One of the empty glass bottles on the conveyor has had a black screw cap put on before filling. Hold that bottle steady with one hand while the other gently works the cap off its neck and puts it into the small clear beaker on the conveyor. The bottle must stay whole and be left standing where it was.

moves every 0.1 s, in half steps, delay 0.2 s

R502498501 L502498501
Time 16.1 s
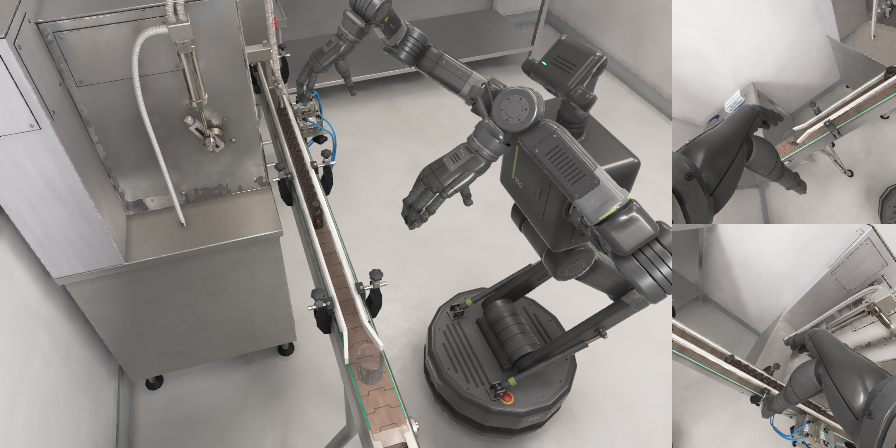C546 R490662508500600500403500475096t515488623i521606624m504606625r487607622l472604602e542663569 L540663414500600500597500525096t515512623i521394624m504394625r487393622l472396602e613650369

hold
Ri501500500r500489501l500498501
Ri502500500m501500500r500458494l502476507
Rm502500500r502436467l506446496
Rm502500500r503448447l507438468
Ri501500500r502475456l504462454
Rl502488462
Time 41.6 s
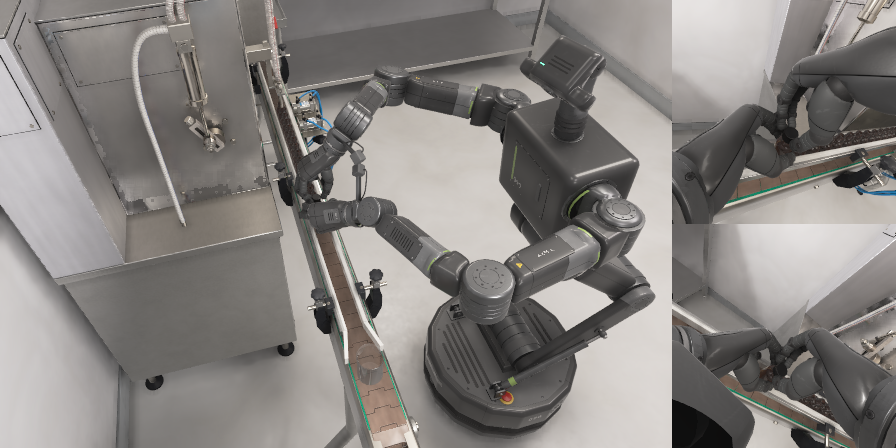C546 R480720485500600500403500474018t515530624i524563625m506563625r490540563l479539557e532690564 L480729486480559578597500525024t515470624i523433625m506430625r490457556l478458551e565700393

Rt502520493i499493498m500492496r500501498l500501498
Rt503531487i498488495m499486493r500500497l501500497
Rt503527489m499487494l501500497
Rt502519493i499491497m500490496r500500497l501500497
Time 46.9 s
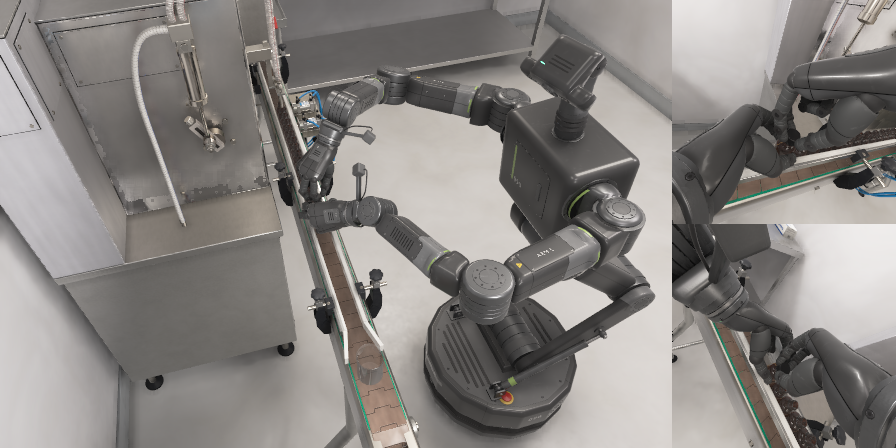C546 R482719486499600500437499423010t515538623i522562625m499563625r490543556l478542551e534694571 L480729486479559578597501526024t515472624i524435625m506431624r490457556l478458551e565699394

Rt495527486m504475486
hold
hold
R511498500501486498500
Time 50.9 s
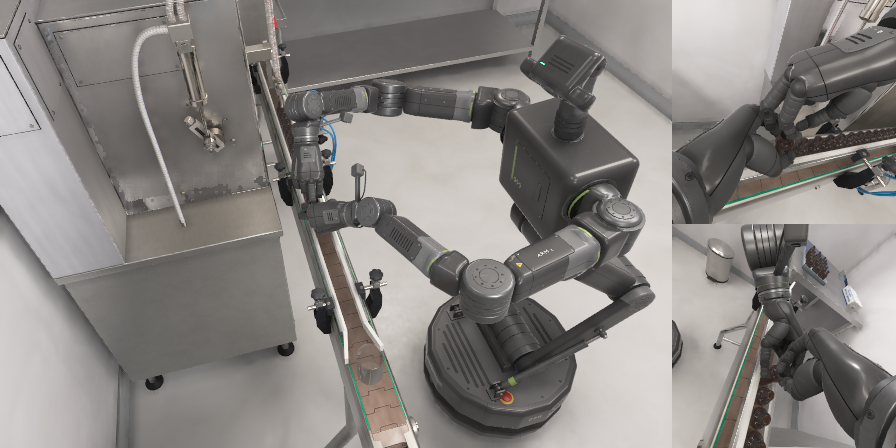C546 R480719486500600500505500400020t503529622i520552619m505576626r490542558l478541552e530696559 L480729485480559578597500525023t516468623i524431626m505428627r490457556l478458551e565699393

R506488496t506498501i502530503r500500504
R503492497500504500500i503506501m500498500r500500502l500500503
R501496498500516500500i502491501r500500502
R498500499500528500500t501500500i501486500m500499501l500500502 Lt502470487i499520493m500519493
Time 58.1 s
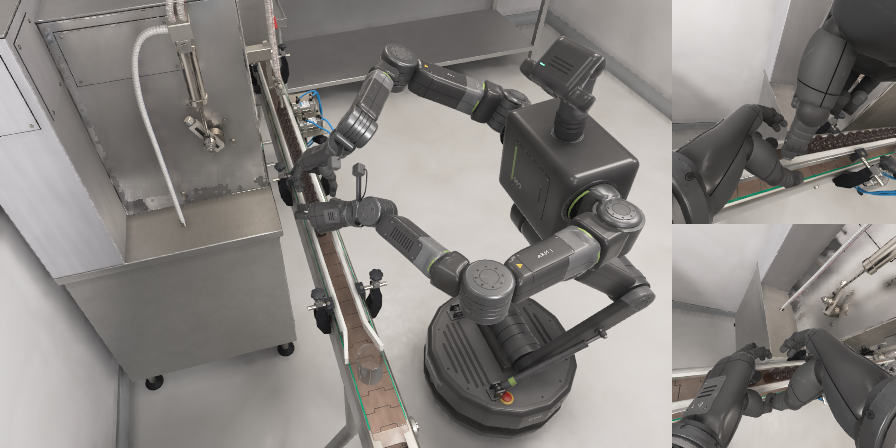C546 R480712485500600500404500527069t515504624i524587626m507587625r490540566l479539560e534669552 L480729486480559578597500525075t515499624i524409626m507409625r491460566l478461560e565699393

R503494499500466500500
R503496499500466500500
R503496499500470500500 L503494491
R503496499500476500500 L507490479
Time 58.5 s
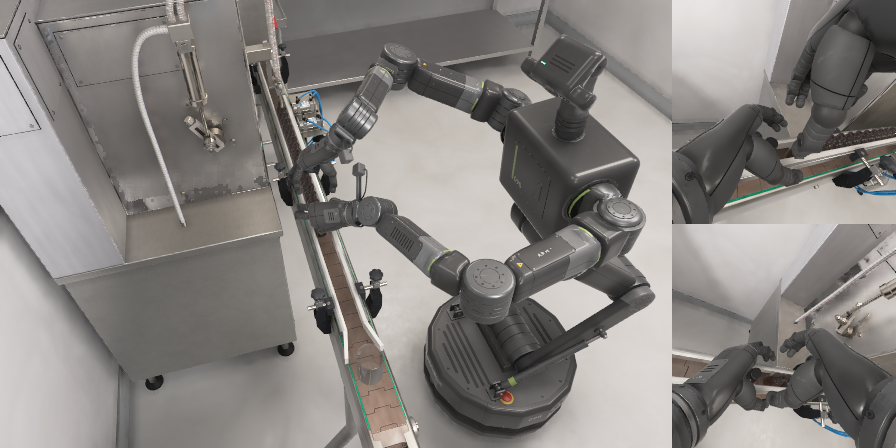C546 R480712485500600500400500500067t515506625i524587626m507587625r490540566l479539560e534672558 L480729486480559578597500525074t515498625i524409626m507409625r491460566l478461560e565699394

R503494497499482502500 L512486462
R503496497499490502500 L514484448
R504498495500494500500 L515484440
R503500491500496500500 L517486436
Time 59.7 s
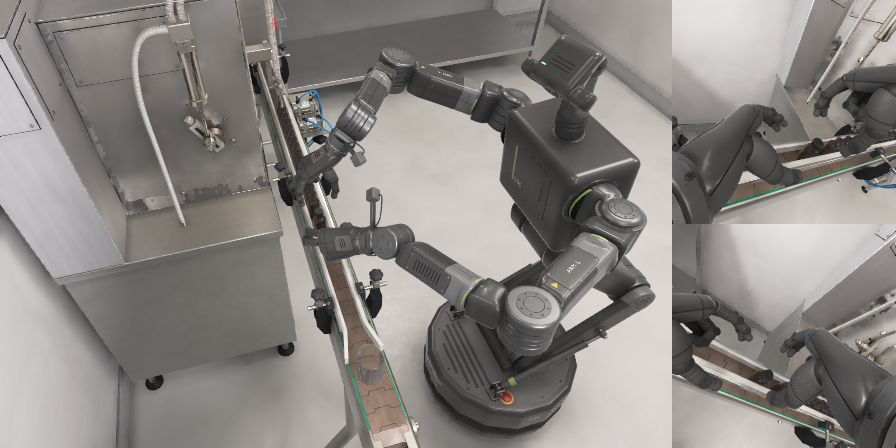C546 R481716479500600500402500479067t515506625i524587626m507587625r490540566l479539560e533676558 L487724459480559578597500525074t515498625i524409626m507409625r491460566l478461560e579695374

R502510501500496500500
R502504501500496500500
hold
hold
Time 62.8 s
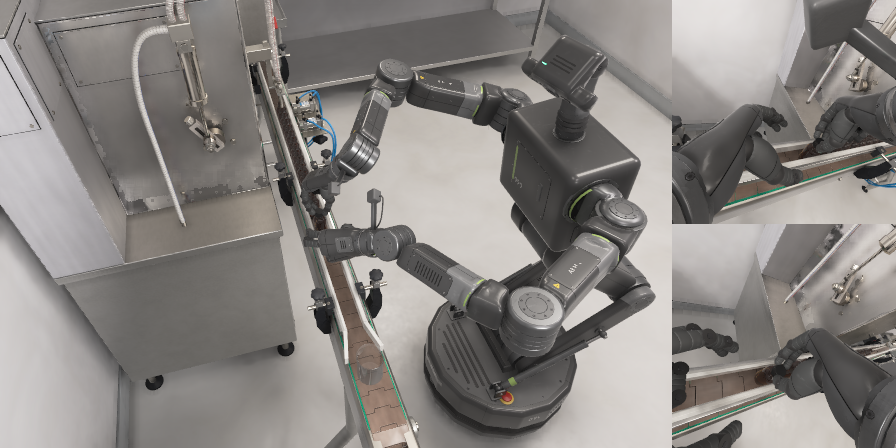C546 R481725479499600499408500540015t515531624i524560626m506561625r490540560l479540555e530677545 L487724459480559578597500525074t515498625i524409626m507409625r491460566l478461560e579695374

R504504501501490498500t503515496i499493498m500493498l501501498 Lt500490500i500511500m500511500
R503498503501482498500t503517495i499492497m500492497l500501498 L500498506t500489500i500511500m500511500
R502492505501474498500t503518494i498491497r500501499 L500500513t500491500i500504500m500505500e493496508
R501486509500468500500 L496502524t500497500i500503500m500503500e486498514
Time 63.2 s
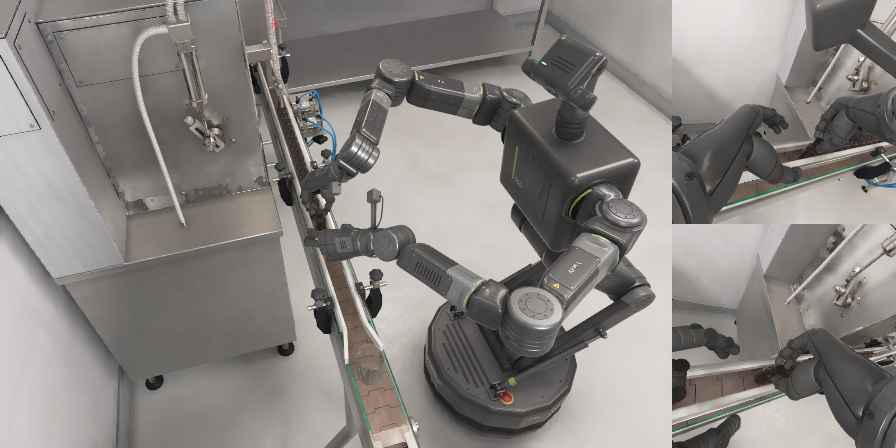C546 R481725479500600500406500533014t516532624i524560625m506561625r490541557l479541552e531677546 L487724460480559578597500525054t515489625i524420626m507420625r491460566l478461560e579695374

R500482511500464500500t501516495i498491497r500501499l500501499 L494504536t500502500i500501500m500501500e479504522
R499482515500462500500t500507498i499495498m499496498r499501499 L492506546t500495499i499505499m500504499r500500499l501500499e475510529
R498478516500462500500t499504499i500498499m499497499 L491506550t499499500i500501500m500501500r499500500l501500500
R500482517500462500500t499502500i500499500r499501499 L491508550t500494500i500503500m500503500r500500499l500500499
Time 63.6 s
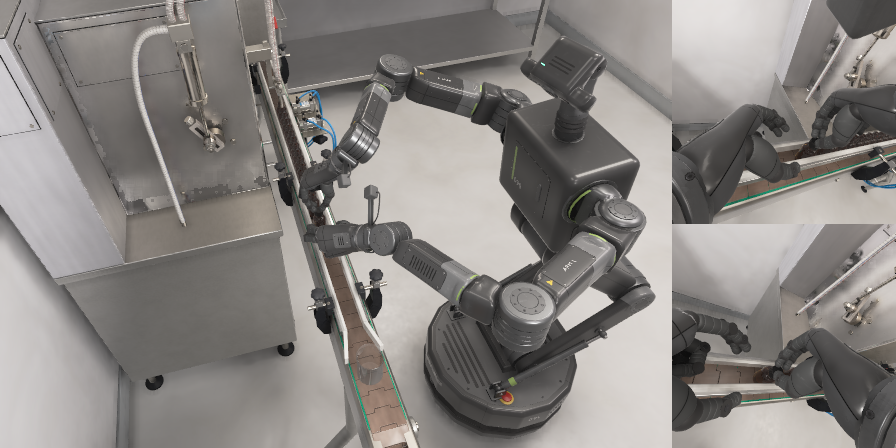C546 R480722481500600500401500512006t516537623i523556624m507559624r490542557l478542551e532676553 L485726466480559578597500525051t516487624i524421625m507421625r491460566l479461560e575696378

R500484519500464500500m500499500 L491510550t500501500i500498500m500498500r499500500l500500501
R498488518500466500500t500501500i500500501r500501500l500499501 L489506549i500499500m500499500l500500501
R496490516498472499500i500502500r500500502l501499501 L490504552l500500501
R499494510498478499500t499495502i501505501m500503501r501498510l501497508 L491504548
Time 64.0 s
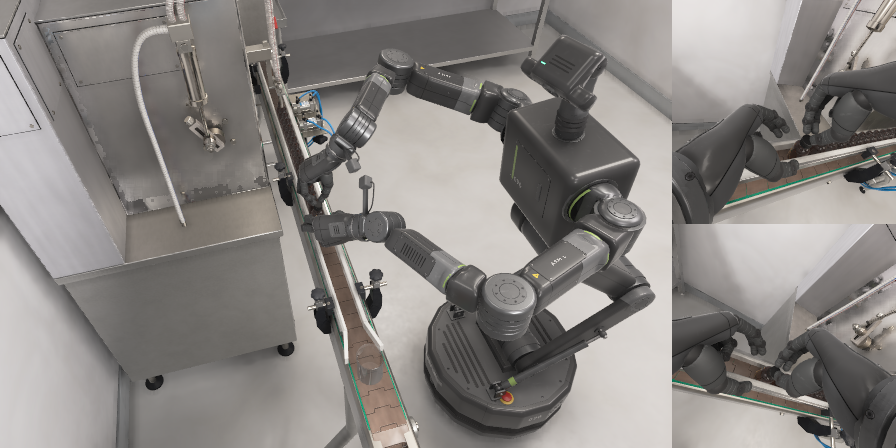C546 R480719485500600501401500486004t516538623i523556624m506558624r490543556l478542551e533677562 L483727476480559578597500525048t515484624i524422625m507422625r490460566l479461560e569698385

R500496506499486502500 L493504538r501500500l500500499
R503496503 L497500520
hold
Rl500500501
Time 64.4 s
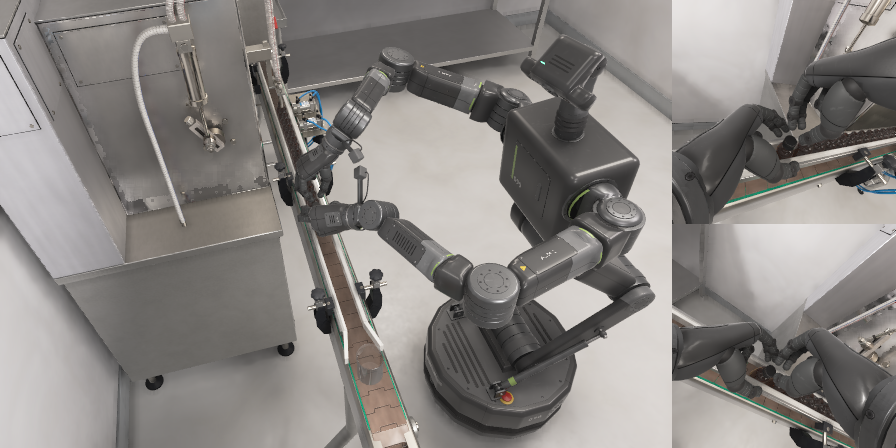C546 R479719487500600500403500475012t515533625i524561625m506561625r491541566l479539559e534679566 L481728484480559578597500525049t515485624i524421625m507422625r490460566l478461559e566700392

hold
hold
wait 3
Li500499500m500499500
Rt500494500i500506500m500506500 L506492489t500506500i500494500m500494500
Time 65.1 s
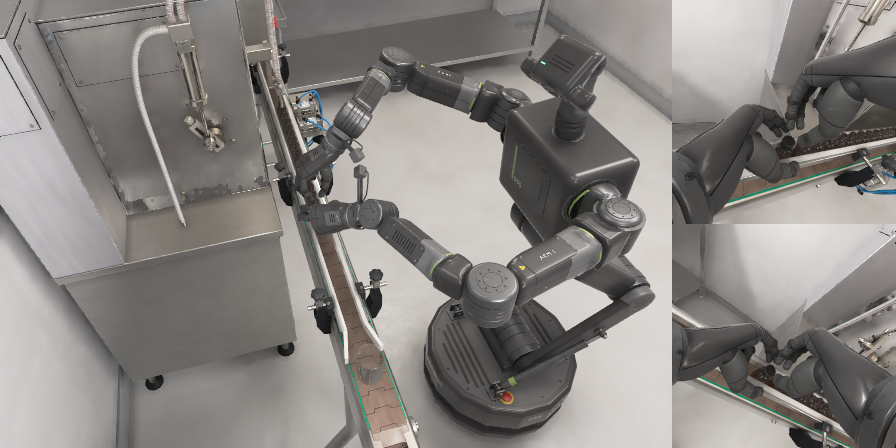C546 R479719486500600500403500476013t515533625i524561625m506561625r491541566l479539560e534679566 L481728484480559578597500525049t515485624i524421625m507422625r490460566l478461559e566700392

Rt500489500i500511500m500511500 L509488476t500509500i500491500m500491500
Rt500488500i500512500m500512500 L514482456
L516482442
R503500497 L515484440
R504506495 L514490448
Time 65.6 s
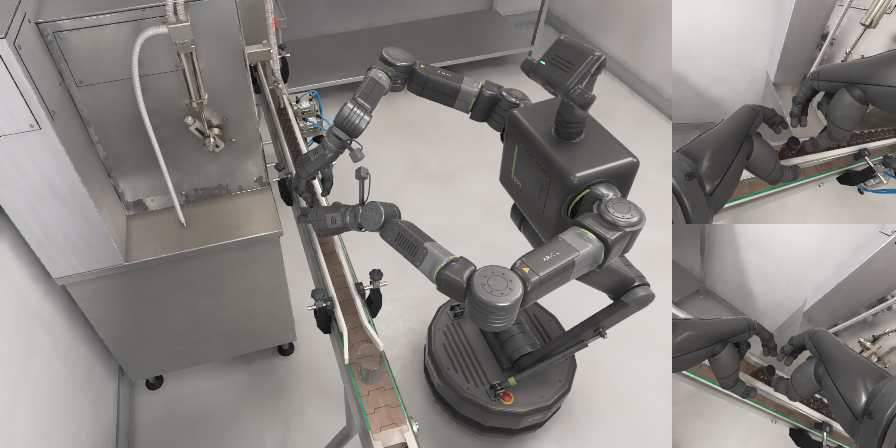C546 R479719486500600500403500476036t515522625i524573625m506573625r491541566l479539560e534679566 L483726476480559578597500525066t515494624i524413625m507413625r490460566l478461559e569698385

R503512492 L511492464
R502518494500498500500 L508494477
R501520496 L505496491
R503522499
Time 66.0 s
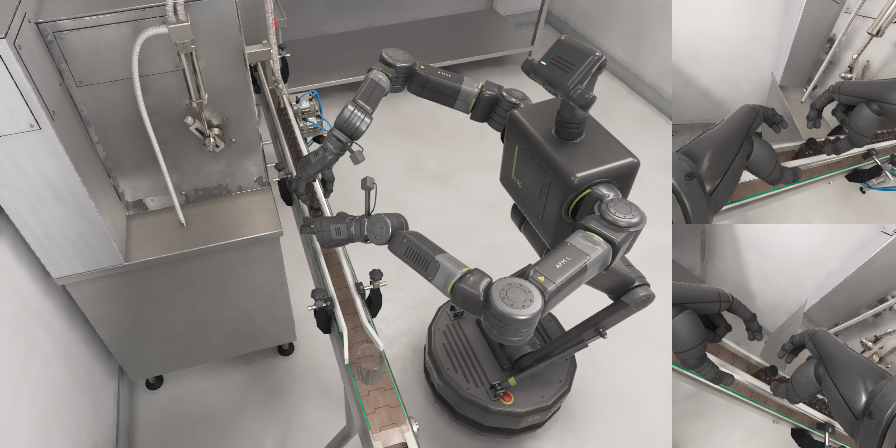C546 R480721485500600500403500476038t514520625i524574625m506574625r491541566l479539560e534680565 L485724468480559578597500525067t515494624i524413625m507413625r491460566l478461559e574696380

R503518499
R503516499
R503510499
R503506499
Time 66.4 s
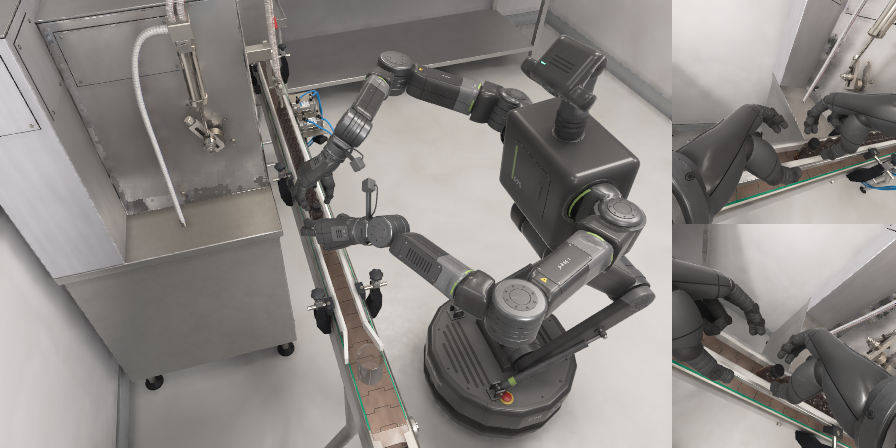C546 R480725485500600500403500475038t514520625i524574625m506574625r491541566l479539560e533682565 L485724468480559578597500525067t515494624i524413625m507413625r490460566l478461559e574696379

hold
hold
hold
Rt501508500i500494500m500495500
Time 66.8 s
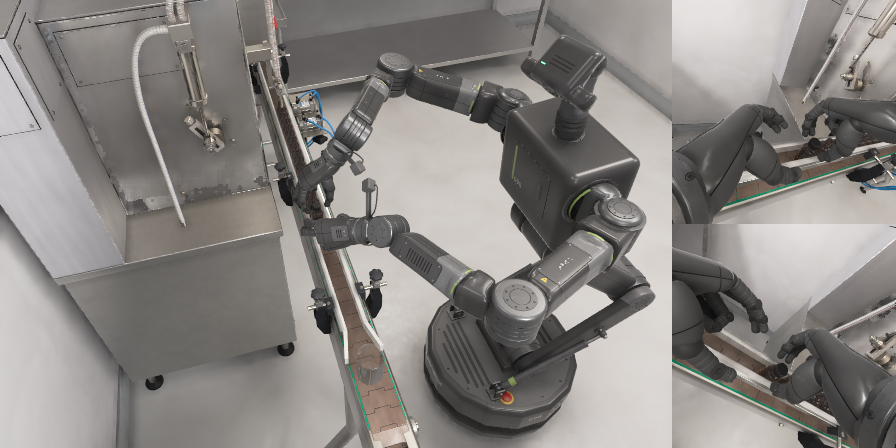C546 R480727485500600500403500475038t514520625i524574625m506574625r491541566l479539560e533683565 L485724468480559578597500525067t515494624i524413625m507413625r490460566l478461559e574696379

Rt501513500i500488500m500489500
Rt500507500i500488500m500488500
Rt500506500i500494500m500495500
Rt500501500
Rt501512496i499496498m500498498r500500499l500500499
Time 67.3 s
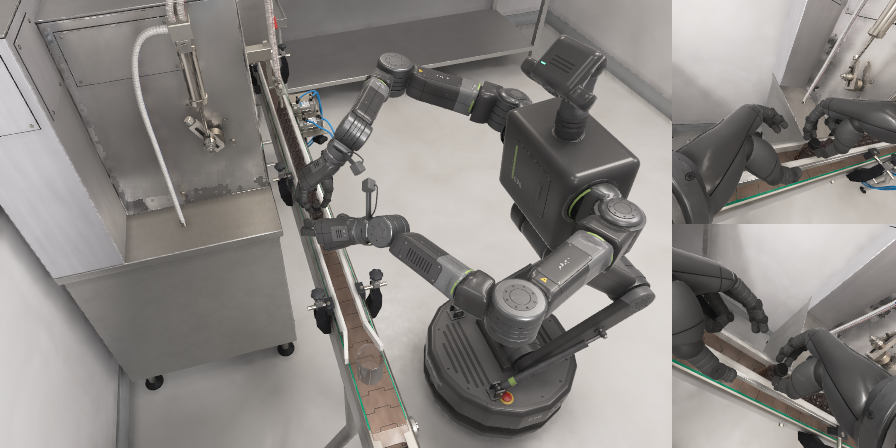C546 R480727485500600500403500475018t515529625i524562626m506563625r491541566l479539560e533682565 L485724468480559578597500525067t515494624i524413625m507413625r491460566l478461559e574696379

Rt502520493i498491497m500492497r500500497l501500497
Rt502521492i498489496m500490496
Ri498488496r499500497 L503498499
Rt501520493m499490496r499500497l501500497
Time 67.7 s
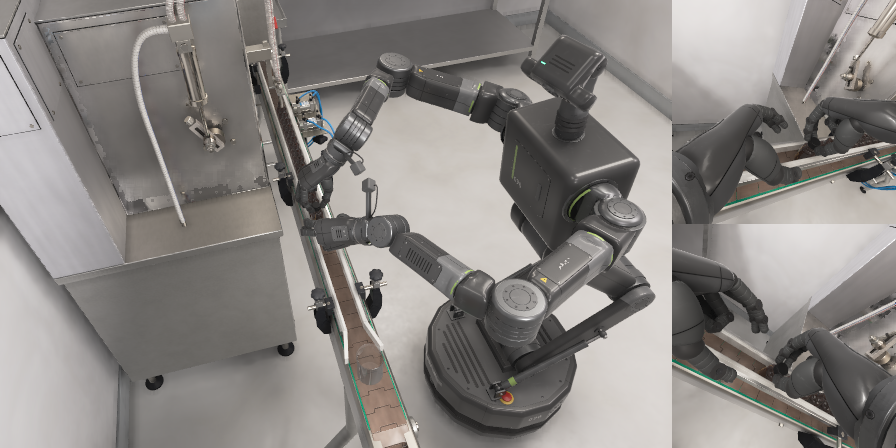C546 R480727485500600500403500475015t516534624i524563625m506563625r491541564l479539558e533682565 L485724468480559578597500525067t515494624i524413625m507413625r490460566l478461559e574696379

Rt501519493
Rr500500497
Rt502518493i498489496m500491496r500501497l500500498
Rt502517494i498490497l500500498 L502498501t500496500i500503500m500503500
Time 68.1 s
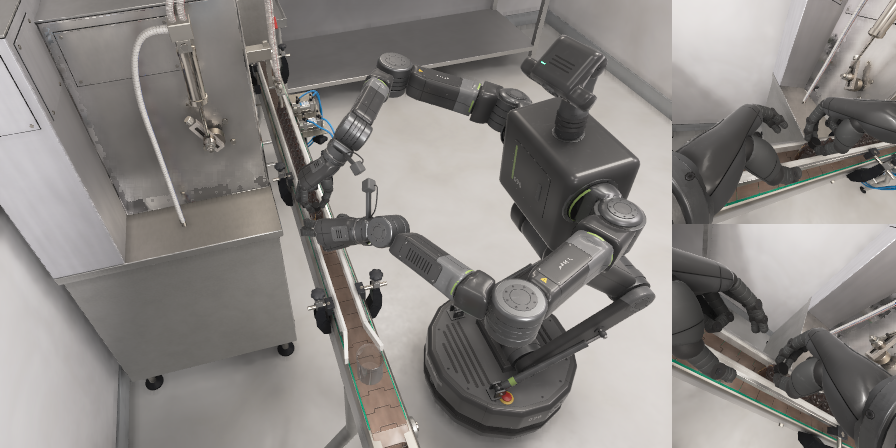C546 R480727485500600500403500475014t515534624i524562625m505563625r490540561l479539555e533682565 L485724468480559578597500525067t515494624i524413625m507413625r490460566l478461559e574696379

R502494501t502516494m501492496r500501497l500501498 L500500506t500490500i500509500m500508500
R502488501t502517494m500492497 L499504515t500497500i500501500m500501500
R501482503r500501498l500501499 L498508525t500488500i500505500m500505500r500500499
R503478503l500501499 L494508534t500499500m500502500r499500500
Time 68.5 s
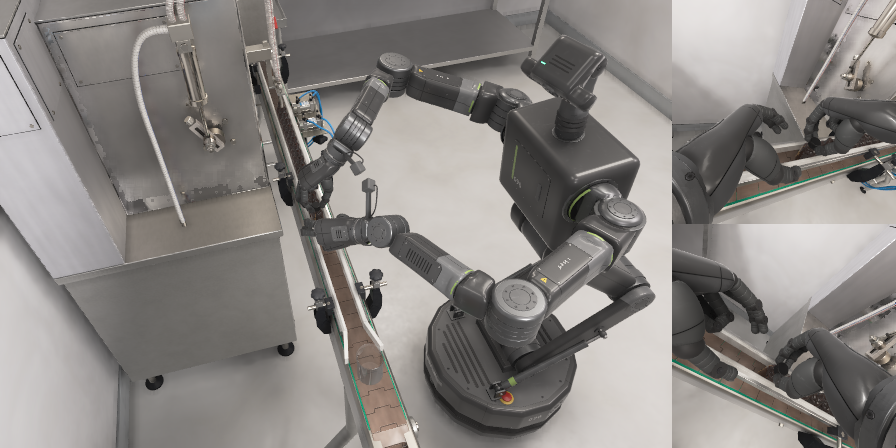C546 R480726485500600500403500475014t515533624i524562625m506563624r490541558l479540552e533682565 L485725468480559578597500525056t515488624i524418625m507417625r491460566l478461559e573697380

R502476505 L492510540t500496500i500505500m500505500
R501474504 L492510542t500499500i500505500m500505500r500500501
R501476503 L492508542t500495500i500503500m500502500
R502478501 L492506540t501480496i499510498m499509498r500500498l501500498
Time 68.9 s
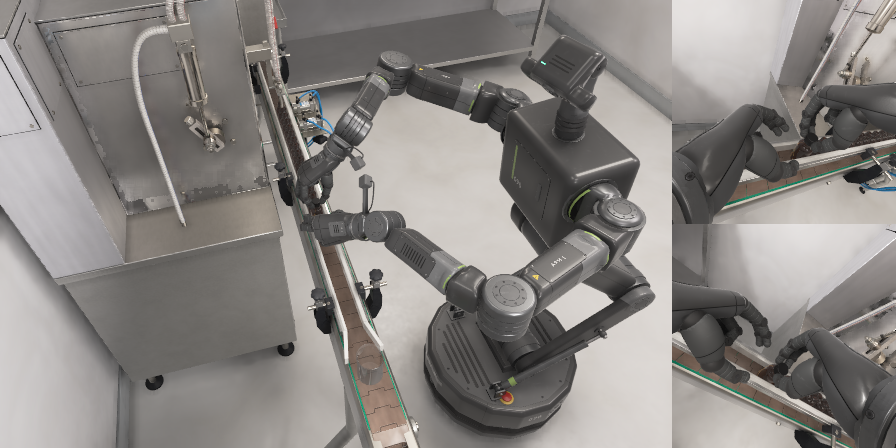C546 R480723486500600500403500475014t515533624i524562625m505563625r490542556l478541551e534681566 L483727475480559578597500525049t515484624i524421625m507421625r490460566l478461559e569699386

R502484501t501516495m500493497r500501499l500501500 L495504537t500497500i500502500m500502500r500500499l501500500
R502490501 L496502530t500504500i500499500r500500501e484500528
L497500520m500497501r500500501
L498500512l500500501
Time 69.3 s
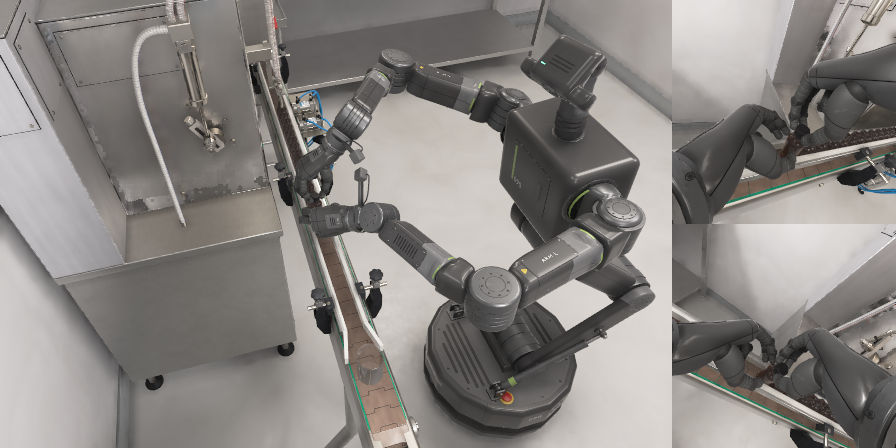C546 R479719486500600500403500475014t515533624i524562625m505562624r490543556l478541551e534680566 L481729483480559578597500525032t516474623i523427625m506427624r490460565l479461558e566701392

hold
hold
hold
hold
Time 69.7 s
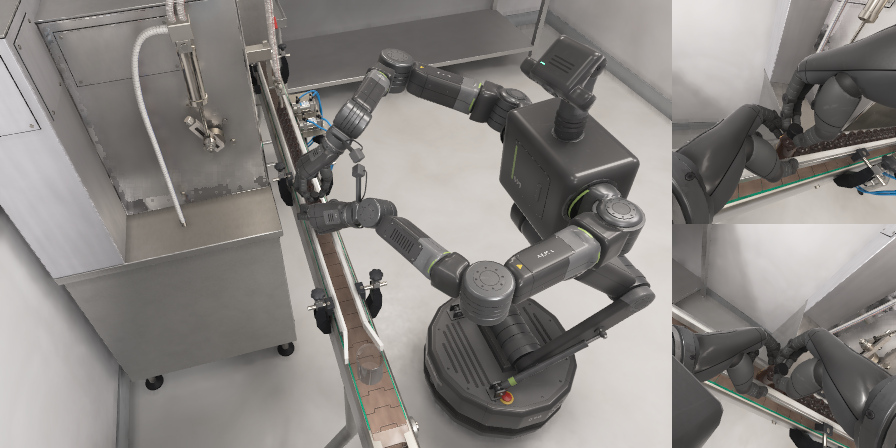C546 R479719486500600500403500475014t515533624i524562625m505562624r490543556l478542551e534680566 L480729485480559578597500525043t515482624i524424625m506424625r490460566l479461560e565700393

Lt500497500i500502500m500502500
Lt500495500i500504500m500504500
Li500504500m500504500
Rt501515495i499491497 Lt500496500i500504500m500504500
Li500504500m500504500
Rm500494498 Lt500497500i500499500m501500500
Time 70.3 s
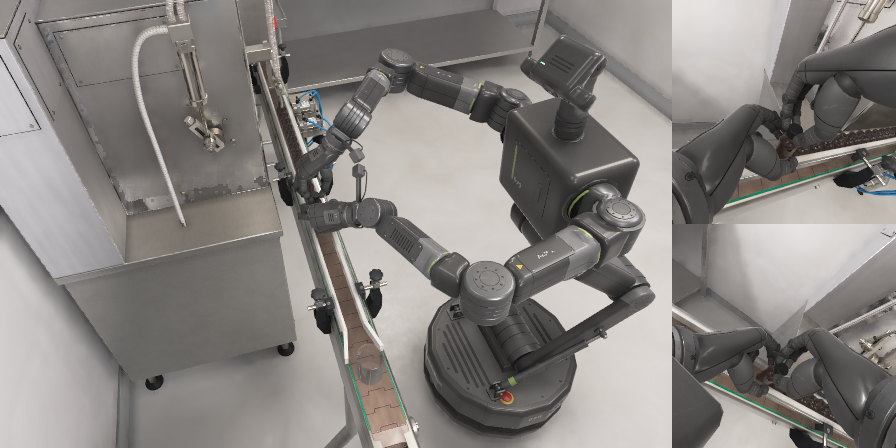C546 R479719486500600500403500475014t515533624i524562625m505562624r490543556l478542551e534680566 L480729485480559578597500525034t515477624i524428625m506428625r490460566l479461560e565700393

Lm500499500
Lt500497500
Lt499497500
hold
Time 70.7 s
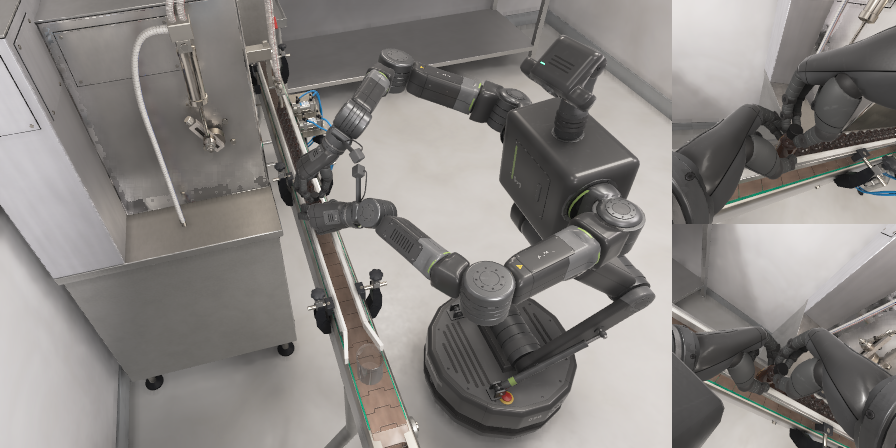C546 R479719486500600500403500475014t515533624i524561625m505563625r490543556l478542551e534680566 L480729485480559578597500525032t516474624i524427625m506428625r490460566l479461560e565700393

Lt500497500
Lt500495499i500503500m500503499
Lt502481494i499510498m500511497r500500498l500500498
Lt504468487i498517496m500517494r500500497
Lt504465484i498518495m499518493l501500497
Lt504465484i498519495m499518493r500500497l501499497
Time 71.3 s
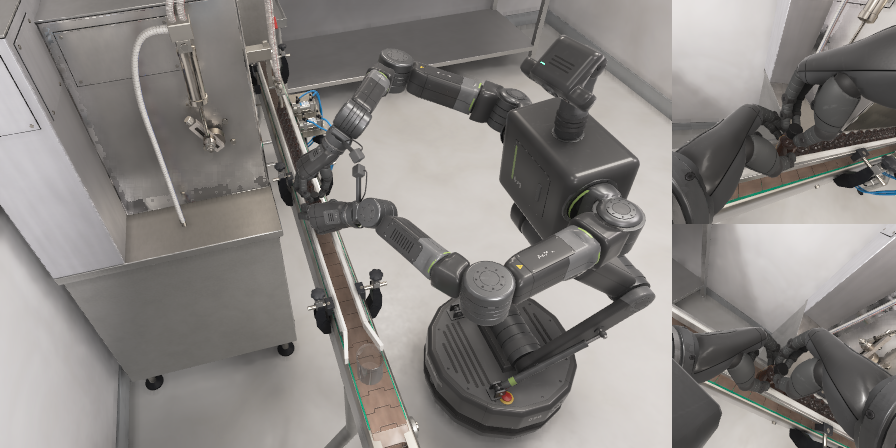C546 R479719486500600500403500475014t514533624i524561625m505563625r490543556l478542551e534680566 L480729485480559578597500525026t515470624i523429625m506430625r490460564l479461558e565700393

Lm499518493r500500497
L503496499r500500497l500500498
Lr500500497l500500498
hold
R503496499500492500500 Lr500499497l500499498
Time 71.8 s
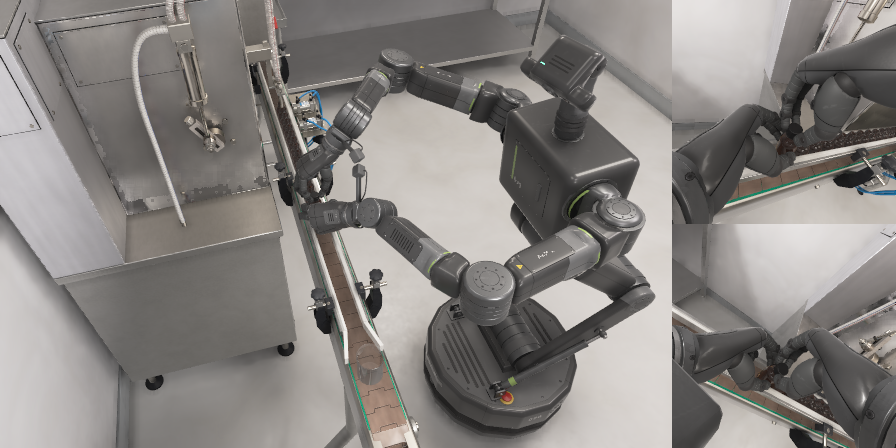C546 R479719486500600500403500475014t514533624i524561625m505563625r490543556l478542551e534680566 L480729485480559578597500525025t515470624i523429625m506430625r490460560l479460554e565700393

R503496499500476500500e503502510
R504498501500454500500t503514496i498492497
R504498501500430500500 Lr500499498l500499498
R502498501500414500500
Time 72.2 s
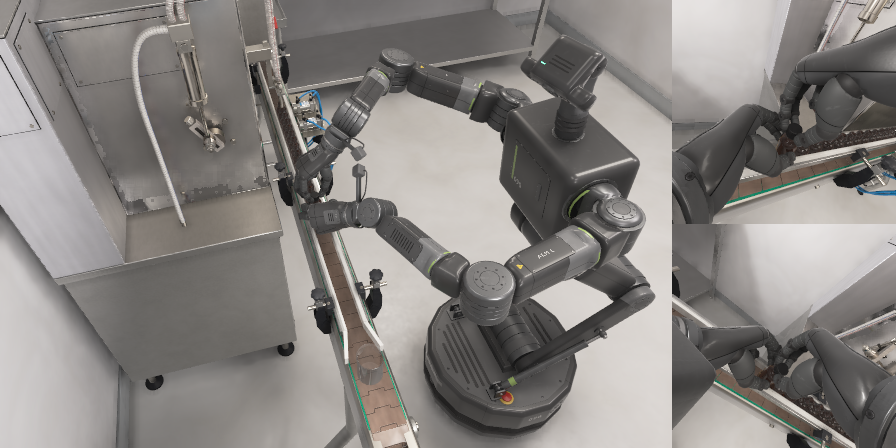C546 R479719486500600500409500459014t515533624i524561625m505563625r490543556l478542551e535680568 L480729485480559578597500525025t515470624i523430625m505431624r490459558l479459552e565700393

R500498500500410500500
R503498499500428500500 Lr499498499
R503496499499460502500
hold
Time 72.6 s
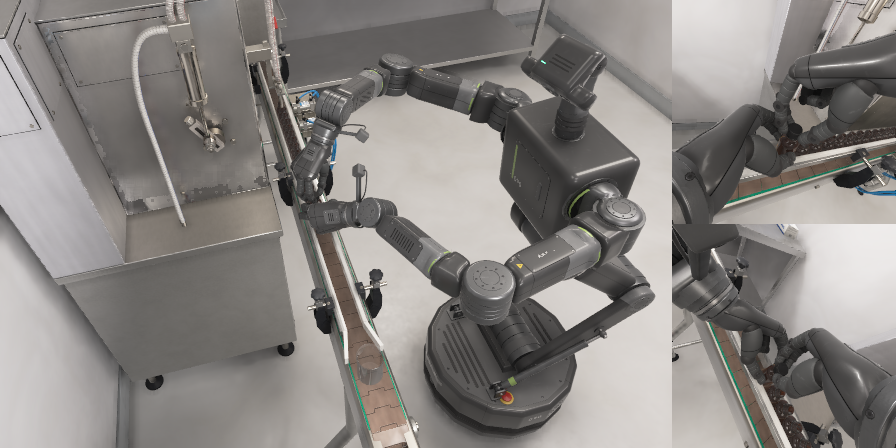C546 R479719486500600500448500415014t516533624i524562625m505562625r490543556l478542551e534687570 L480729486480559578597500525025t515470624i523430625m505431624r490458556l478458551e565700393

Rt500514495i498491497
hold
R503498499500494500500
R503498499500462500500t500515495i499490497m501494497e493504485
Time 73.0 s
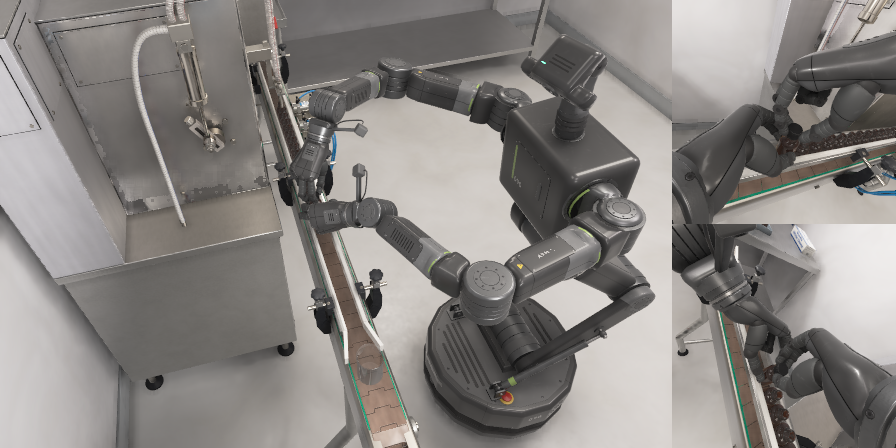C546 R479719486500600500450500414014t516533624i523562625m505562625r490543556l478542551e534687570 L480729485480559578597500525025t515470624i523430625m505431624r490457556l478458551e565700393

R503498499502426501500t500517494i499489496m501493496
R501496498500406500500
R501496496500402500500
R503496497500406500500t501519493m499492497
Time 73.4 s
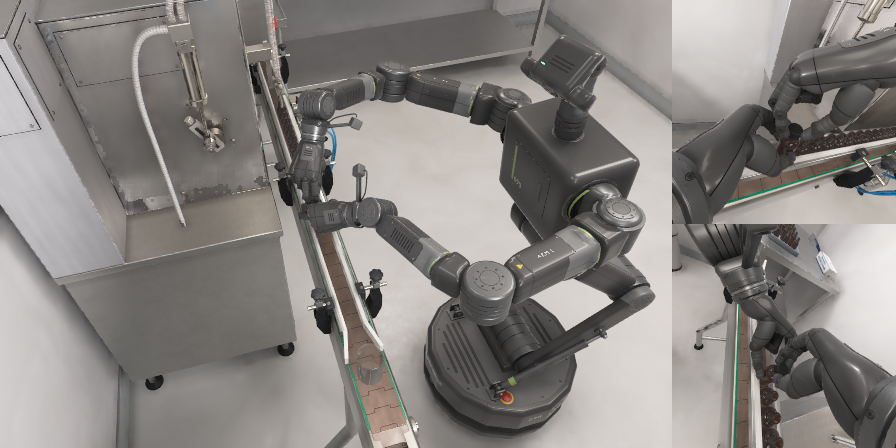C546 R479719487500600500489500401014t515533624i524561625m507563624r490543556l478542551e532690563 L480729486480559578597500525025t515470624i523430625m505431624r490457556l478458551e565700393

R503496497500412500500t501520493i498489496m499491497
R505496498500438500500
hold
R504498501501494503500t501519493
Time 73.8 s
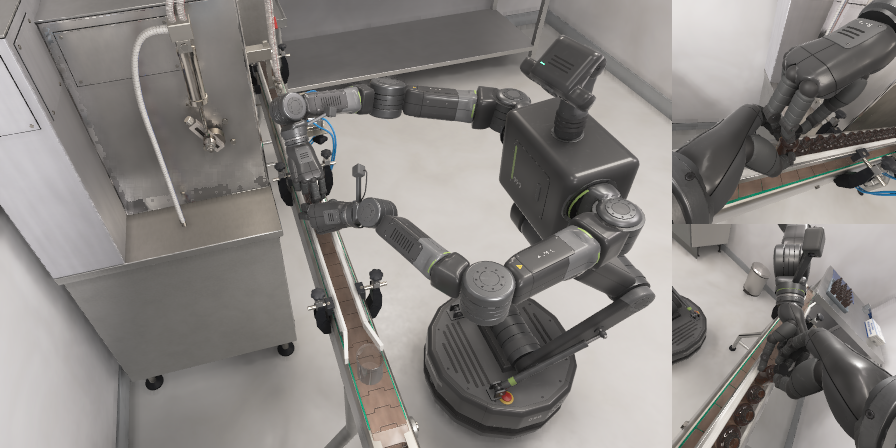C546 R479719486501600500547499412014t515533624i524561625m506562625r490543556l478542551e528689544 L480729485480559578597500525025t515470624i523430625m505431624r490457556l478458551e565700393

hold
Rt501518494i497490497m500492497
Rt501511497i498494498m500495498 Lt503465484m500517494
Rt500502500i500499500m500499500
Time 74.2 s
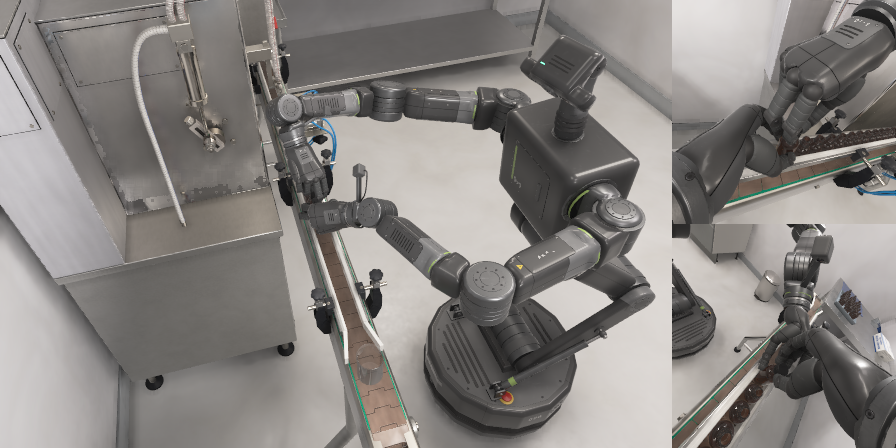C546 R479719486500600500548500412014t515533624i524561625m506562625r490543556l478542551e528689543 L480729485480559578597500525025t515470624i523430625m505431624r490457556l478458551e565700393

Rt500499500i501500500m500501500
Rt500499500i501501500m500502500
Rt500499500i500502500m500502500
Rt500498500i500503500m500503500
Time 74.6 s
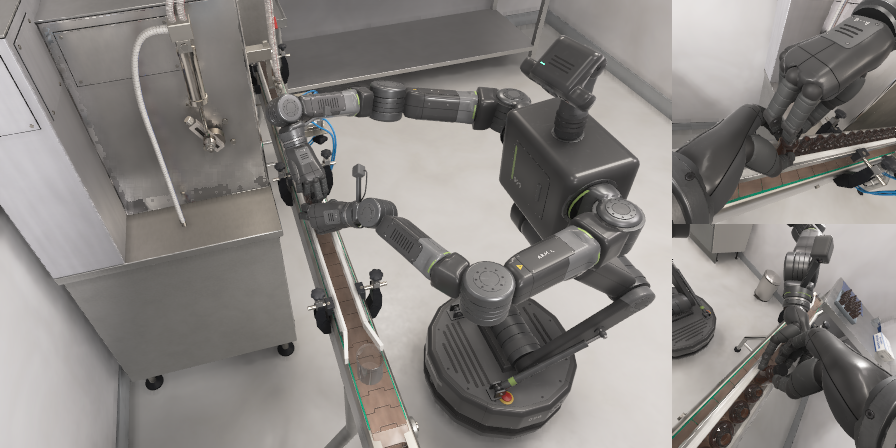C546 R479719486500600500548500412018t515531624i525563625m506564625r490543556l478542551e528689543 L480729485480559578597500525025t515470624i523430625m506430625r490457556l478458551e565700393

Rt499494500i500505500m500505500r500498502l500499502
Ri500504500m500504500r500499504l501498503
Rt500496500i499503500r500497505l501498505
Ri499502500r500499506l500499503
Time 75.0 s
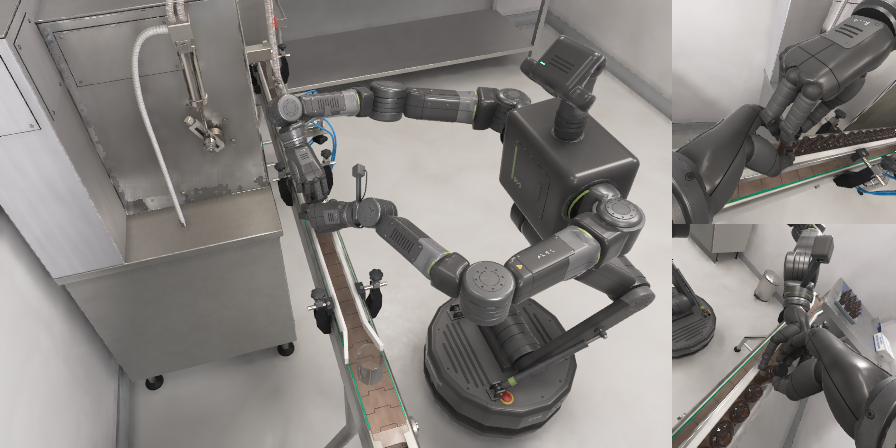C546 R479719486500600500548500412028t515525624i525568625m506569625r490541559l478540553e528689543 L480729485480559578597500525025t514470624i523430625m506430625r490457556l478458551e565700393

R504494499500504500500l500500502
R504486499500520500500r500500504l500500502
R503482499500542500500e507494551
R502486501500572500500r500500502
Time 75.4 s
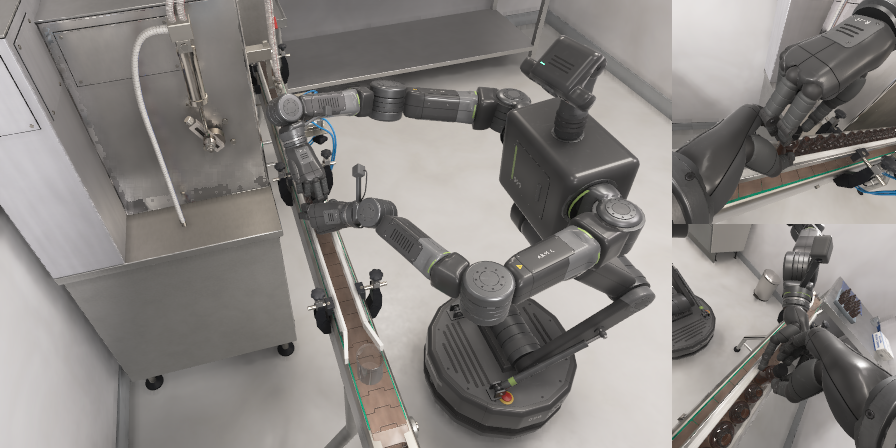C546 R479717486500600500539500408030t515525624i524569625m506569625r490540564l478540557e528689545 L480729485480559578597500525025t514470624i523430625m506430625r490457556l478458551e565700393

R504492501500594500500l500500502
R506498500500602500500
R505498498499604502500e527480573
R505498498499604502500l501500501
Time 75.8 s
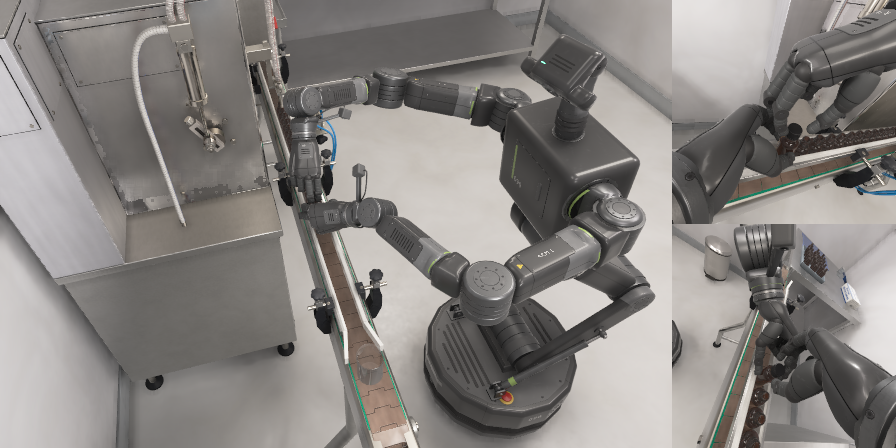C546 R479717487500600501477501403030t515525624i524569625m506569625r490540566l478539559e532688563 L480729486480559578597500525025t514470624i523430625m506430625r490457556l478458551e565700393

R505496498498602499500
R504496495498600499500
R503498497498600499500e500462481
R503498497500602500500 L503498499
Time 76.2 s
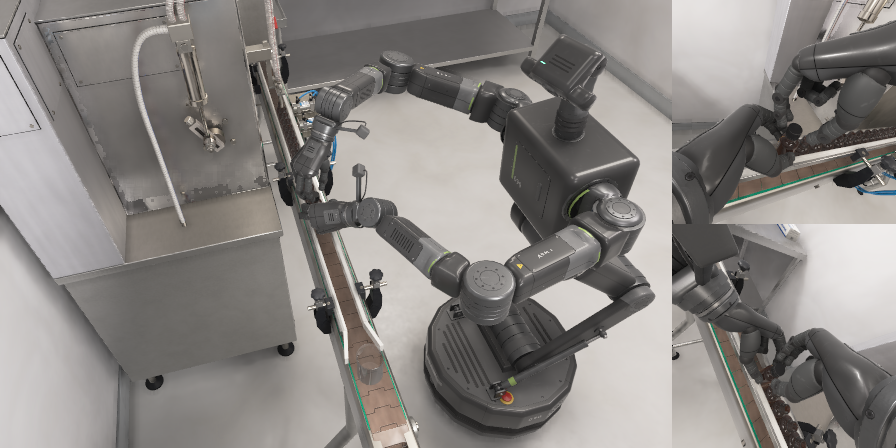C546 R479717486500600501419501441030t515525624i524569625m506569625r490540566l479539559e535682570 L480729485480559578597500525025t514470624i523430625m506430625r490457556l478458551e565700393

R501496496500606500500
R502496494499606502500e486464421
R501496496502606501500
R503496499502606501500
